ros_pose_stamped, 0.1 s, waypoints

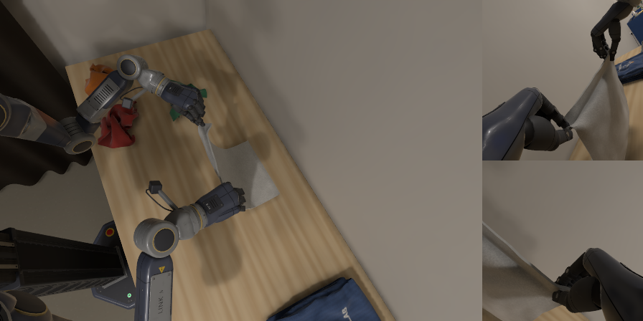R 501 -125 318, 44 5 -90, 89 11 44, 0, tips 15 37 126, 22 51 126, 3 51 126, -12 47 121, -28 49 109. L 519 130 306, 35 -44 -83, -50 65 -56, 0, tips 16 -39 126, 16 -54 126, 7 -45 63, -10 -43 56, -22 -42 51. Base. Camera 388 -263 950, 27 32 -91, 88 -46 10
right_pose: {position: {x: 0.5006, y: -0.1250, z: 0.3178}, orientation: {x: 0.644, y: 0.731, z: 0.170, w: 0.152}}
right_gripper: {position: 0.0000}
right_thumb: {thumb_x: 0.0152, thumb_y: 0.0374, thumb_z: 0.1257}
right_index: {index_x: 0.0221, index_y: 0.0507, index_z: 0.1258}
right_middle: {middle_x: 0.0033, middle_y: 0.0515, middle_z: 0.1259}
right_ring: {ring_x: -0.0125, ring_y: 0.0472, ring_z: 0.1213}
right_little: {little_x: -0.0280, little_y: 0.0495, little_z: 0.1087}
left_pose: {position: {x: 0.5189, y: 0.1299, z: 0.3064}, orientation: {x: -0.310, y: 0.904, z: -0.277, w: 0.100}}
left_gripper: {position: 0.0000}
left_thumb: {thumb_x: 0.0155, thumb_y: -0.0391, thumb_z: 0.1255}
left_index: {index_x: 0.0162, index_y: -0.0541, index_z: 0.1263}
left_middle: {middle_x: 0.0066, middle_y: -0.0451, middle_z: 0.0626}
left_ring: {ring_x: -0.0100, ring_y: -0.0425, ring_z: 0.0560}
left_little: {little_x: -0.0218, little_y: -0.0416, little_z: 0.0511}
base: {forward: 0.0000, left: 0.0000, turn_left: 0.000}

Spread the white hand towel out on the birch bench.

right_pose: {position: {x: 0.4754, y: -0.1246, z: 0.2959}, orientation: {x: 0.648, y: 0.735, z: 0.150, w: 0.133}}
right_thumb: {thumb_x: 0.0157, thumb_y: 0.0542, thumb_z: 0.1201}
right_index: {index_x: 0.0206, index_y: 0.0426, index_z: 0.1227}
right_middle: {middle_x: 0.0044, middle_y: 0.0476, middle_z: 0.1235}
right_ring: {ring_x: -0.0125, ring_y: 0.0473, ring_z: 0.1213}
right_little: {little_x: -0.0279, little_y: 0.0494, little_z: 0.1087}
left_pose: {position: {x: 0.4948, y: 0.1313, z: 0.2844}, orientation: {x: -0.306, y: 0.907, z: -0.272, w: 0.097}}
left_thumb: {thumb_x: 0.0162, thumb_y: -0.0548, thumb_z: 0.1201}
left_index: {index_x: 0.0187, index_y: -0.0382, index_z: 0.1206}
